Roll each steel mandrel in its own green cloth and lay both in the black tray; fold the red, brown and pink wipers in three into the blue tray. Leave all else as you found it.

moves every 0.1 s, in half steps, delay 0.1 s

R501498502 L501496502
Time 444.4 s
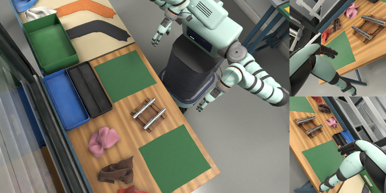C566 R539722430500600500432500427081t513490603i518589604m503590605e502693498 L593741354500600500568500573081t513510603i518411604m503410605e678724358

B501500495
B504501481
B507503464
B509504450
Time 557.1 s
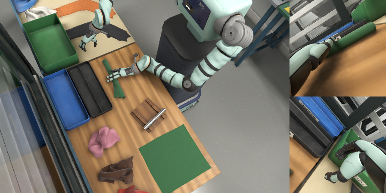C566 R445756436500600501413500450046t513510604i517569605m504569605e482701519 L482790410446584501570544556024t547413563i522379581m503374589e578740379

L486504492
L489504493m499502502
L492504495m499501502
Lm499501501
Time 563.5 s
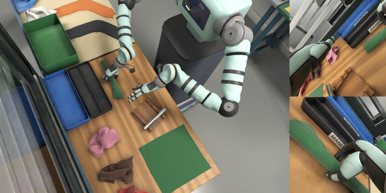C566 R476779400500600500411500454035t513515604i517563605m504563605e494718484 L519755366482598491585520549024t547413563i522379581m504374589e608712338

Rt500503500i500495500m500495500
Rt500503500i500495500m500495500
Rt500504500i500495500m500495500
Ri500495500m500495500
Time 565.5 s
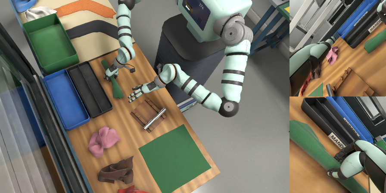C566 R476779400500600500411500454021t512518605i517551606m502552606e494717484 L519755366482598491585520549023t547413563i522379581m504376591e608712338

hold
Rt505540483m502485494
hold
Rm501485493
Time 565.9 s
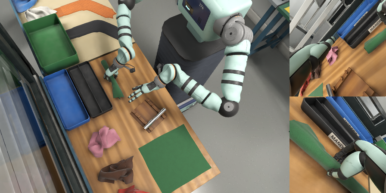C566 R476779400500600500411500454021t512518605i518551606m503552606e494717484 L519755366482598491585520549024t547413563i522379581m504374589e607712338

hold
R501496502
R501488502
R501480502
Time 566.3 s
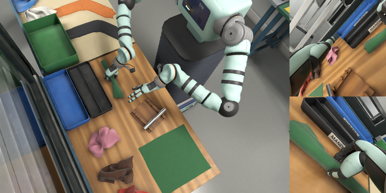C566 R476778400500600500411500454021t512518605i518551606m503552606e494717484 L519755366482598491585520549024t547413563i522379581m504374589e607712338

R499470503
R497462502
R495456499498500501500
R488456495498498504500i498474487m502485493
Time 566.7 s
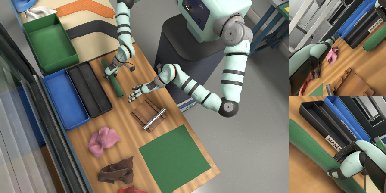C566 R476774400500600500411500454020t512518605i518550606m502551606e492716485 L519755366482598491585520549024t547413563i522379581m504374589e608712338

R482458492495496508500
R477466488493498509500t504537485i498476489m501487494e491480493
R474478488494498510500t503532489i498480492m499489496e497484490
R470486488494498510500m499489495e500490488
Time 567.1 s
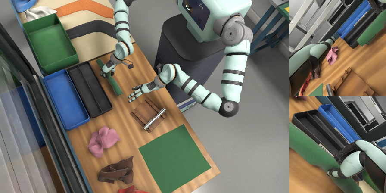C566 R471766398496600497412495453019t512519605i518550606m505550606e490712485 L519755366482598491585520549024t547413563i522379581m504374589e608712338

R469492486496498509500t503533488i496479491m500488494e502492487
R467494484495498508500t504534487m500487494e502494485
R465494484493498509500t501496502i497504502m499503502e502496485
R466496485494498510500t502508498i498496498m500499500e505496485
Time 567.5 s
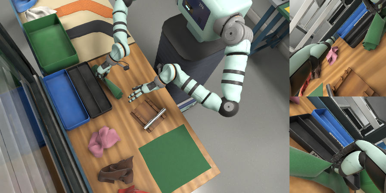C566 R464765394489599494413487452000t512534602i519541604m504544603e490710482 L519755366482598491585520549024t547413563i522379581m504374589e608712338

R467502487494498510500t504520491i497487493m500495497e506498483 Lm500501500
R472506489493500509500t505528485i497480489m501491495e509500483
R478510490495500508500e510504482 Lm500497496
R482512492497500507500t506525486e510504482
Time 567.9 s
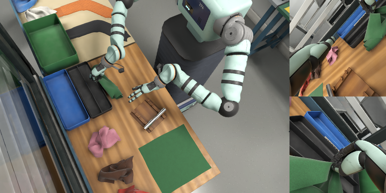C566 R456766390482598490415480451000t511535602i519541604m504544604e492710479 L519755366482598491585520549023t547413563i522379581m504376591e608712338

R488510495498500504500i497481490m499491496
R492504498t506526486
R497498502498500501500i497480489m500490495
R499496503i497480489
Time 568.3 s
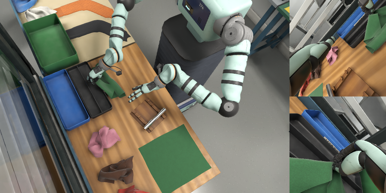C566 R453769389480597488416477452000t510535602i518541605m502544604e493710476 L519755366482598491585520549024t547413563i522379581m504374589e608712338

Rt507527485i497480489
hold
Ri497480489
hold
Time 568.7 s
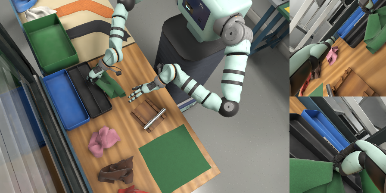C566 R453769389479597488416476452000t510536602i518540605m501543604e493711477 L519755366482598491585520549024t547413563i522379581m504374589e608712338

hold
Rm503490495
Ri497480488
hold
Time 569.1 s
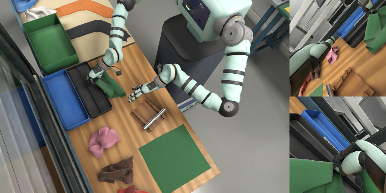C566 R453769389479597488416476452000t510536603i518540605m505544604e493711477 L519755366482598491585520549024t547413563i522379581m504374589e608712338

hold
hold
hold
hold
hold
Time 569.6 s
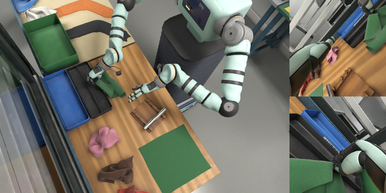C566 R453769389479597488416476452000t511535603i518540605m507544605e493711477 L519755366482598491585520549024t547413563i522379581m504374589e608712338

hold
hold
hold
R502498503t506526487i497482490 Lm500501500
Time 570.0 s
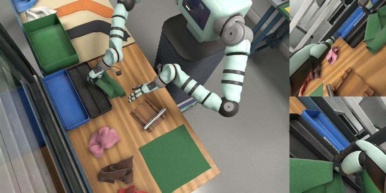C566 R453769389479597488416476452000t511535603i518540605m507544605e493711477 L519755366482598491585520549024t547413563i522379581m504374589e608712338

Rt504516494i498490495m497494497
R501498502t502501500i499503500m497501500 Lm500497496
Rt502495501i499508500m498504500
R501498502t503493502i500509500m499505500
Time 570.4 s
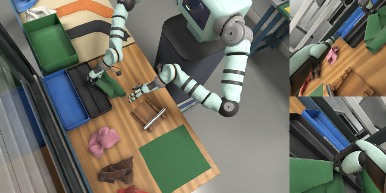C566 R453769389479597488416476452000t510535603i518543605m504546605e493711476 L519755366482598491585520549023t547413563i522379581m504375591e608712338

Rt504491501i500509499m499506500
R501498502t501495501i500505500m500503500
Rt500498500i500501500
Rt499498500i500502501m500503500
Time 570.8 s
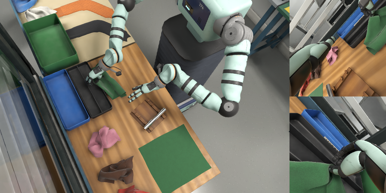C566 R453769388479597488416476452012t513527605i518552605m503551605e494711476 L519755366482598491585520549024t547413563i522379581m504374589e608712338

R499496503
Rt500496500i500504500m500504500
R498496501i500503500m500503500
R498494501t500496500i500504500m500504500
